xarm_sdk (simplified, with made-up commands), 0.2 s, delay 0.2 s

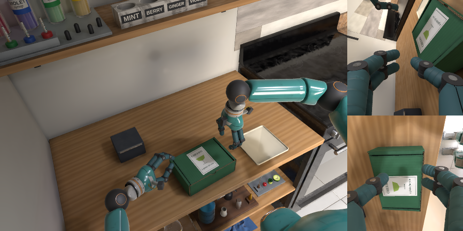R 500 -93 1056, 10 2 -100, -100 -2 -10, 50, tips 0 -34 145, 12 33 147, -12 33 147. L 533 136 1040, 32 -92 -22, -35 10 -93, 16, tips 0 17 145, 12 -16 146, -12 -16 147. Base. Camera -3 349 1799, 66 -31 -68, -49 -87 -8
right.set_servo_cartesian([500.0, -93.4, 1056.2, -174.4, 0.8, -88.7])
right.set_gripper_position(336)
right.move_thumb(0.0, -34.2, 145.3)
right.move_index(11.5, 32.6, 146.7)
right.move_middle(-11.5, 33.0, 146.6)
left.set_servo_cartesian([533.3, 136.2, 1039.9, -103.1, -17.2, -156.7])
left.set_gripper_position(108)
left.move_thumb(0.0, 17.0, 145.3)
left.move_index(11.5, -16.1, 146.2)
left.move_middle(-11.5, -16.2, 146.6)
base.move(0.0, 0.0, 0.0)

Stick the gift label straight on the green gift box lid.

finish()
